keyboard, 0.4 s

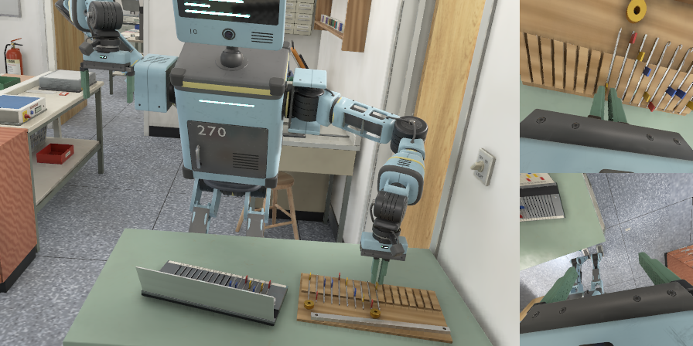R -387 307 1321, 0 100 0, -99 0 10, 110. L 364 691 1116, 0 100 -1, -99 0 13, 8. Base. Camera 1477, 3 35 94, 100 -8 0

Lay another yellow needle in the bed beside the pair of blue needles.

L> f10 s1 x8
